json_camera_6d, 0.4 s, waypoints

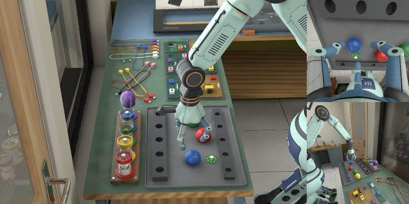R 117 121 1547, 2 82 57, 47 -51 72, 71, tips 0 -44 146, 37 22 146, -38 22 146. Base. Camera 1061, -3 -83 -56
{"arm": {"position": [0.117, 0.121, 1.547], "rotation": [-0.882, -0.251, 0.400, 0.472, -0.507, 0.722], "gripper": 0.071, "thumb": [0.000, -0.044, 0.146], "index": [0.037, 0.022, 0.146], "middle": [-0.038, 0.022, 0.146]}, "base": [0.000, 0.000, 0.000]}

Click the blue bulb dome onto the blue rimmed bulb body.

{"arm": {"position": [0.130, 0.146, 1.547], "rotation": [-0.881, -0.248, 0.402, 0.472, -0.504, 0.723], "gripper": 0.072, "thumb": [0.000, -0.044, 0.146], "index": [0.037, 0.022, 0.146], "middle": [-0.038, 0.022, 0.146]}, "base": [-0.001, 0.000, 0.000]}
